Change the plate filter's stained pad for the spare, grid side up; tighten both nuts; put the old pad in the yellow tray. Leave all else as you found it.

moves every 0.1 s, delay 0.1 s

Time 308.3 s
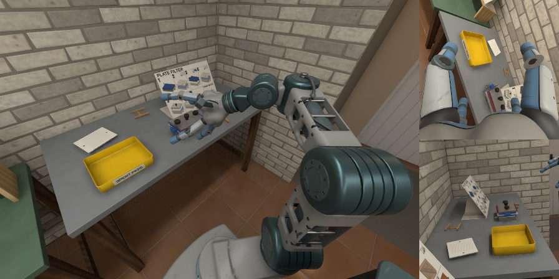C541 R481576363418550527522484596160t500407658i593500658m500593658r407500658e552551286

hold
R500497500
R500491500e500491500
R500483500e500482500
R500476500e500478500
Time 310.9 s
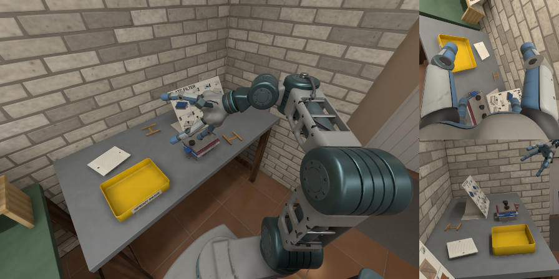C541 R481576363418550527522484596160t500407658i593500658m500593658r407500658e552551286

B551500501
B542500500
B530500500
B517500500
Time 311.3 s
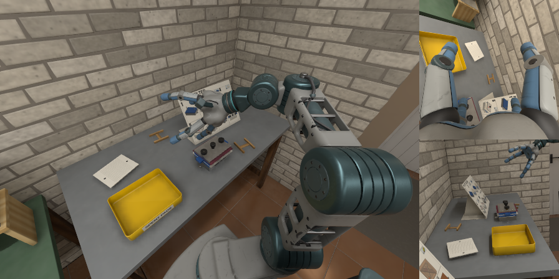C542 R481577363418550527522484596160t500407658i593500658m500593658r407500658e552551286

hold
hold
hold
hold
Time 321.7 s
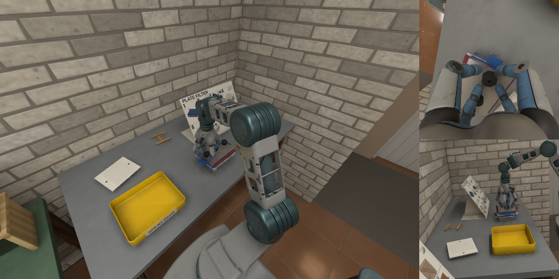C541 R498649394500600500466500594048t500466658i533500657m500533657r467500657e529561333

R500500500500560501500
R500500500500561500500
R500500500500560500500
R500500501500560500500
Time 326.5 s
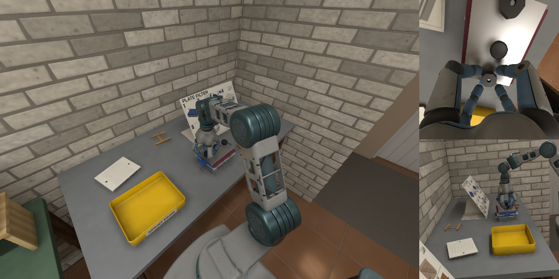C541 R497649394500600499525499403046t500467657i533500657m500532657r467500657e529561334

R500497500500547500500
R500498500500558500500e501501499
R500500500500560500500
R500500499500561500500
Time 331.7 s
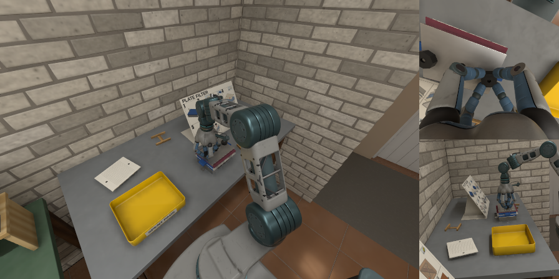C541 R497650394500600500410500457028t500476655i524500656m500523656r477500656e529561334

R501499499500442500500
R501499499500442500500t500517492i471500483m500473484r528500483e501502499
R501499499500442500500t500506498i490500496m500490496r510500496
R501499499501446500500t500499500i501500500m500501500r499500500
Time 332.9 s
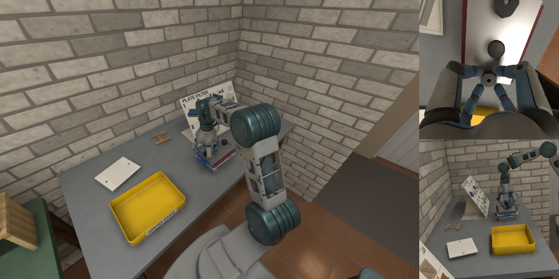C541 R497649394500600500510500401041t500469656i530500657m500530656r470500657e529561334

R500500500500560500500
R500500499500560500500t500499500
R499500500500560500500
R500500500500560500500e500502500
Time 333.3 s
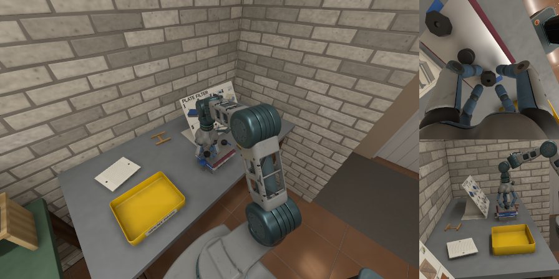C541 R497649394500600500430500429046t500467657i533500657m500533657r467500657e529561333

R501500500499561500500
R500500500499560500500
R499500501500560500500
R500500500500560500500
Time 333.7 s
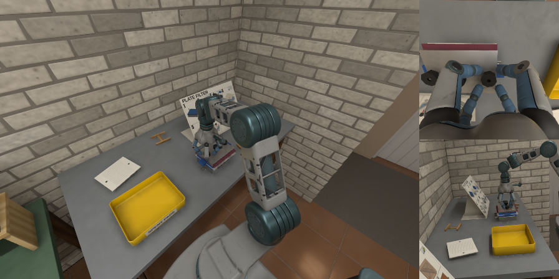C541 R497648394500600500401500511047t500467657i533500657m500533657r467500657e529561334

R501500499500560500500
R500500500500560500500e501501499
R499500500500560500500
R500499500500560500500
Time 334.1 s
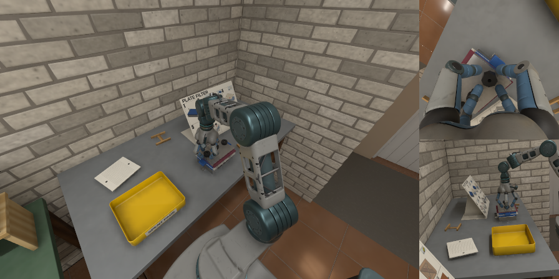C541 R498649394500600500446500584047t500467657i533500657m500533657r467500657e529560333

R500500500500560501500
R500500500500560501500e502500499
R500500500500560500500
R500500500500560500500
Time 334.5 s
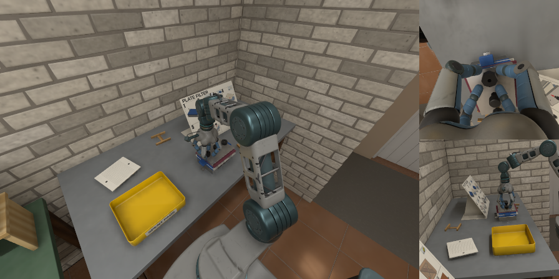C541 R497648394500600500532500595047t500467657i533500657m500533657r467500657e529560334

R500500500500560500500
R501500500500560500500e501502500
R500500500500560500500
R500501500500560500500
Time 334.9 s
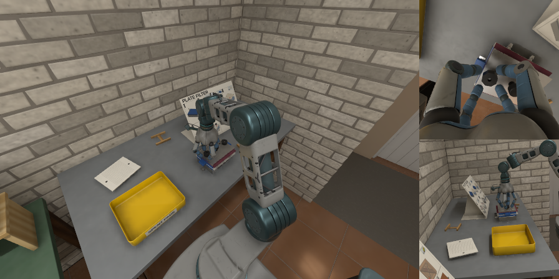C541 R498648394500600500594500534047t500467657i533500657m500533657r467500657e529560334

R499502500500558500500t500505501i494500500m500495501r506500500
R500502500500547500500t500511501i488500500m500489501r511500500
R500501500500533500500t500511500i489500500m500489500r511500500
R500500500500517500500t500507497i488500496m500489496r512500496
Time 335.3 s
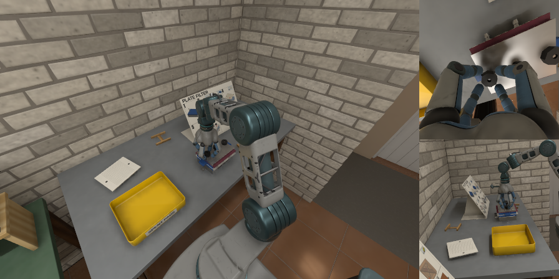C541 R498649394500600500589500454039t500471658i529500658m500529658r471500658e529559334

Rt500515492i475500487m500477488r523500488
Rt500518489i470500482m500472483r528500483
Rt500516492i473500485m500476486r525500486
Rt500517491i472500483m500474485r526500484
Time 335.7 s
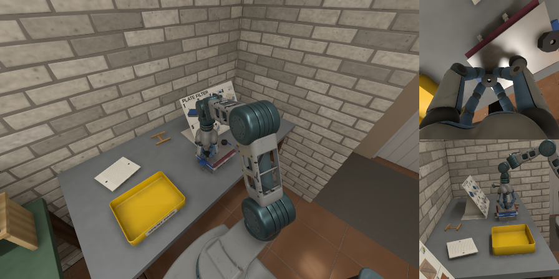C541 R497649394500600499581500442029t500476657i525500657m500524657r477500657e528559334

Ri471500483r527500484
R500498499
hold
Rt500518491i469500482m500472484r529500483
Rt500521489i466500478m500468480r532500480
Rt500523487i462500475m500465477r536500477
Rt500524486i461500473m500463475r537500475
R500497499500488500500
R500497499500465500500e502503498
R500497499500448500500
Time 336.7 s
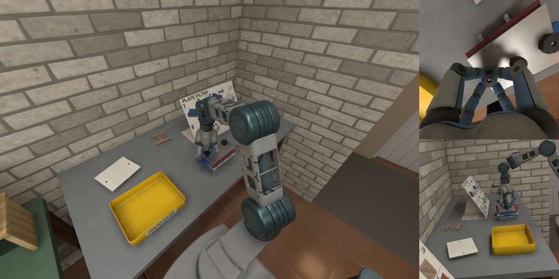C541 R497649394500600499585500447028t500476656i524500657m500523657r477500656e528559334

R500497499500442501500
R500497499500442501500
R500497499500442500500
R500497499500442500500
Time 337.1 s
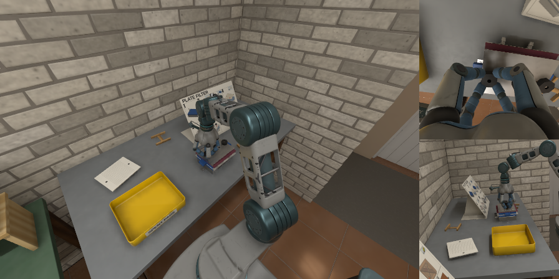C542 R498650394500600500597500525028t500476656i524500657m500523657r477500656e529560334

R500497499500442500500e501502499
R500497499500442501500
R500497499500442500500
R500497499500442500500
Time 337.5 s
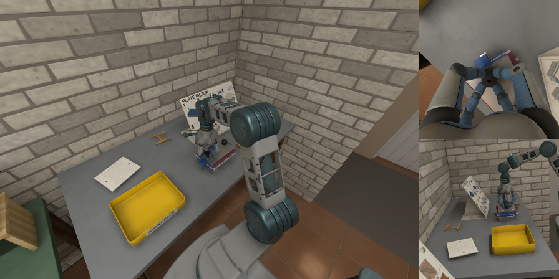C541 R498649394500600500544500590028t500476656i524500657m500524657r477500656e529560334

R500497499500442500500
R500497499500442500500e501503500
R499497499500443500500t500523487i460499472m501463475r537499474
R500497499500443500500
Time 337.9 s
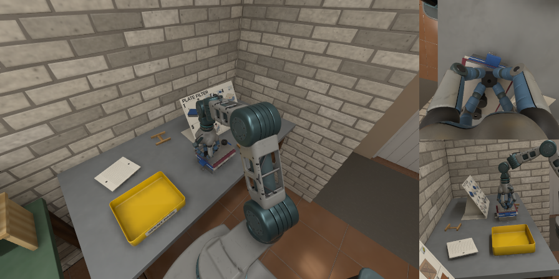C542 R498649394500600500461500592028t500476656i524500657m500523657r477500656e529560333

R500497499500442499500
R500497498500442499500
R500497498500442500500
R500497498500442500500e501503499
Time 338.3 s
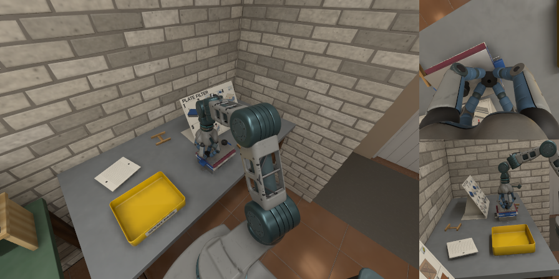C541 R498649394500600500405500530028t500476656i524500657m500523657r477500656e529560333

R500497498500442499500
R500497498500442499500
R500497499500443500500
R500497499500443500500
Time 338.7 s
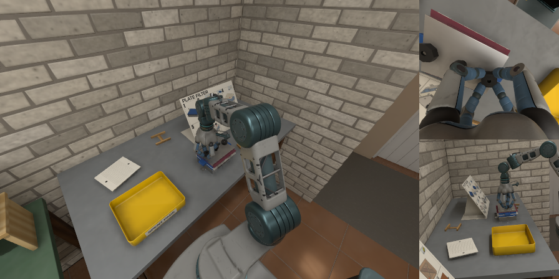C542 R497649394500600500415500447028t500476656i524500657m500523657r477500656e529561333

R500497499500442500500
R500497499501442500500t500512494i478500488m501480489r521500489
R500497499501442500500t500501500i499500500m500501500r499500500e501502498
R500497499501455500500t500498500i502500500m500502500r498500500
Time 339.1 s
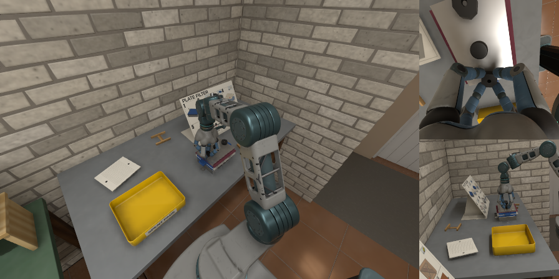C541 R497649394500600499484499401028t500476656i524500657m500524657r477500657e529560334

R501498499500478500500t500496500i504500500m500504500r496500500
Rt500493500i507500500m500507500r493500500
Rt500492500i507500500m500507500r492500500
Rt500495501
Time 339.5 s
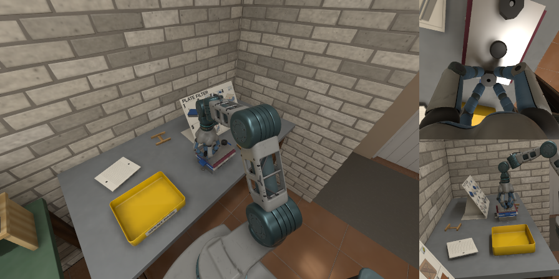C541 R498649394500600499525499403037t500471656i528500657m500528657r472500657e529561333

hold
R499500500r499500501
R499501500
hold
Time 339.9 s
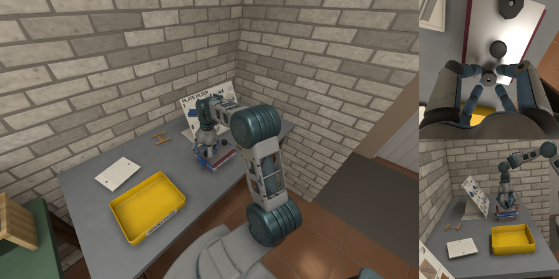C541 R497649394500600500524500403047t500466657i533500657m500533657r466500657e529561333

Rm500501501
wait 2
R500498500500523500500
R500497500500547500500
R500498500500556500500
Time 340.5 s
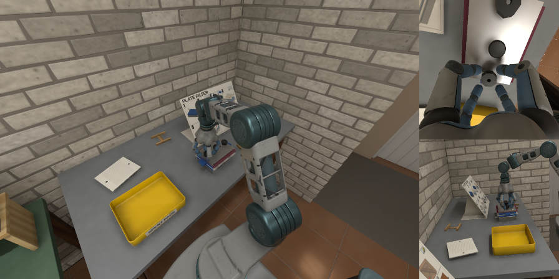C541 R497649394500600500512500401049t500466657i534500657m500534658r466500658e529561334

R500499500500557500500e500501500
R500500500500557500500
R500500500500557500500
R500500501500557500500
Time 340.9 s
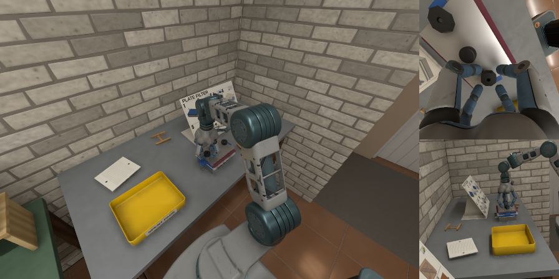C541 R497648394500600500434500425049t500466657i534500657m500534658r466500658e529560333

R500500500499557500500e500501501
R500500500499557500500
R500500500500557500500
R499500500500557500500
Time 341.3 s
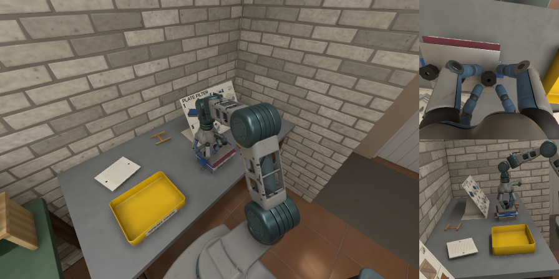C541 R497648394500600500400500501049t500466657i534500657m500534658r466500658e529560334

R500499500500557500500e501501499
R500499500500557500500
R501500500500557500500
R500501500500557501500
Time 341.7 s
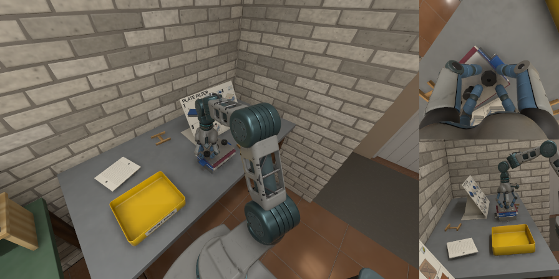C541 R497648394501600500435500576049t500466657i534500657m500534658r466500658e529560334

R500500500500557501500
R500499500500557500500e501502499
R499500500500557500500
R500500500500557500500
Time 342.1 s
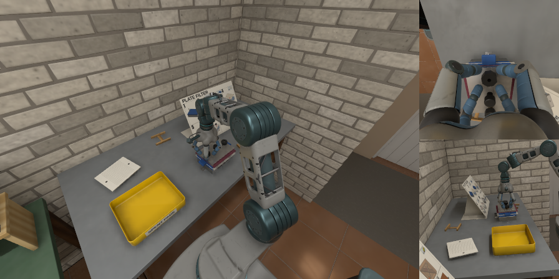C541 R497648394500600500514500599049t500466657i534500657m500534658r466500658e529560333

R500500500500557500500
R500502500500557500500
R500502500500554501500t500506500i494500500m500493500r507500500
R500502500500540501500t500512500i488500500m500488500r512500500
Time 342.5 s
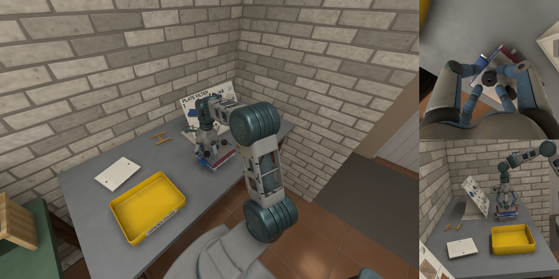C541 R497649394501600500584500555049t500466657i534500657m500534658r466500658e528560334

R501501500500524500500t500509500i491500500m500491499r509500499
R500500500500510500500t500507497i488500496m500488495r513500495
R500500500500503500500t500515492i475500487m500474486r526500486
Rt500524486i462500476m500462476r537500476
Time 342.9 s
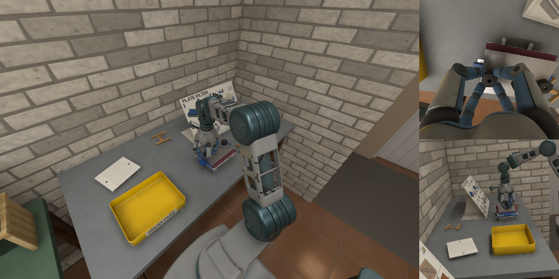C541 R497649394500600500599500516032t500475658i526500658m500526658r475500658e529559334

Rt500519490i469500482m500469482r531500482
Rt500517491i472500484m500472484r528500484
Rt500517492
R500498499
R500497499
Rt500518491i470500482m500470483r530500483
Rt500521489i466500479m500466479r534500479
Rt500523487i463500475m500463476r537500476
Rt500525486i461500473m500461474r538500474
R500497500500487500500e502503498
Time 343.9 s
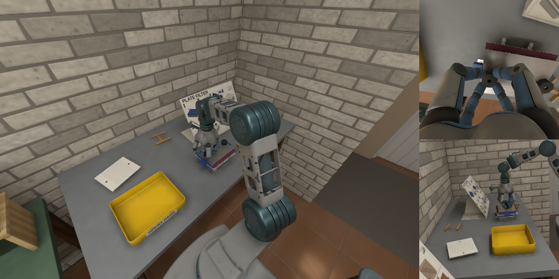C541 R498649394500600500599500516028t500476656i524500657m500524657r477500657e529559334

R500497500500466500500
R500496499500450500500
R500496499500445500500
R500496499500444500500
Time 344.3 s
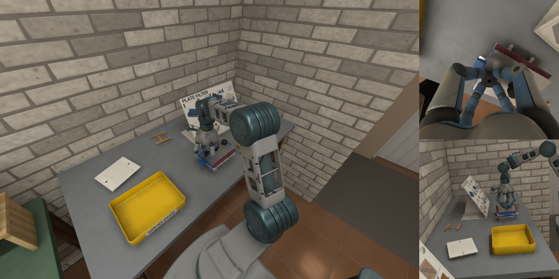C541 R498649394500600500583500556028t500477656i524500657m500524657r477500657e529560334

R499496499500444500500
R499496499500444500500e501503499
R500496499500444500500
R500495499500444500500
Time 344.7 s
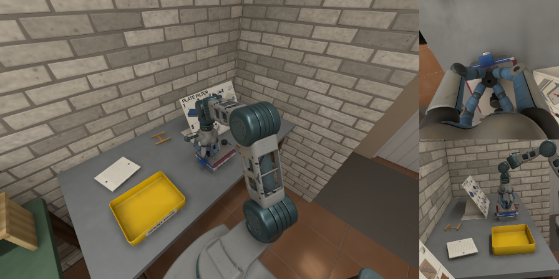C542 R498649394500600500514500599028t500477656i524500657m500524657r477500657e529560333

R499495499500445500500
R499495499500445500500
R499495499500444500500
R499495499500444500500e501501499
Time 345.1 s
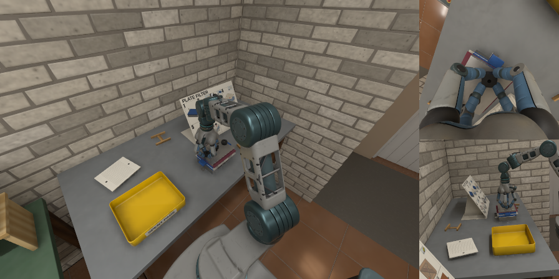C542 R497649394500600500437500578028t500477656i524500657m500524657r477500657e529560333

R499494499500444500500e501503499
R500494499500444500500
R500494499500444500500
R500494499500444500500
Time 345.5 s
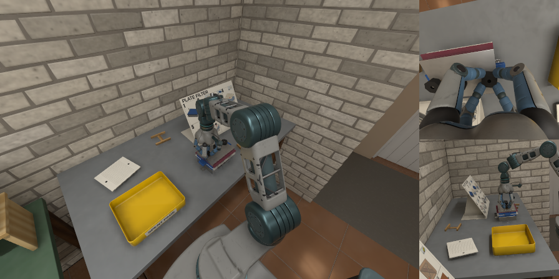C542 R497649394500600500400500506028t500477656i524500657m500524657r477500657e529561333

R499494499501444500500
R499493499501445500500
R500493499501445500500
R500500499500457499500e500503499
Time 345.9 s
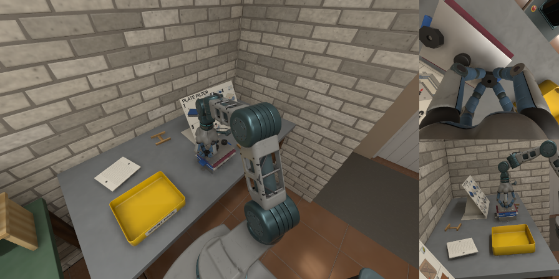C541 R497647394500600500428500430028t500477656i524500657m500524657r477500657e529560333

R500502499500478499500
R500500499500494500500
Rt500522489i464500476m501464477r535500477
Rt500522488i463500474m501463476r536500476
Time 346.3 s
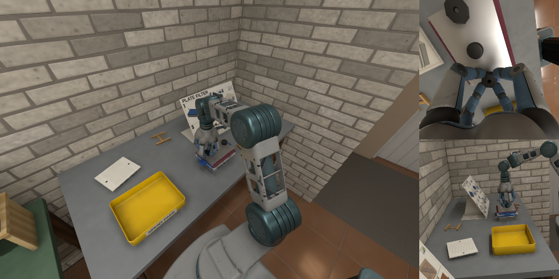C541 R497647394500600500461500408028t500477656i524500657m500524657r477500657e529561333

R500493500t500517492i470500481m501470483r529500483
R500482500t500516492i471500483m501472484r528499484
R492478501500507500500m501472484
R478483504500519500500m501472484
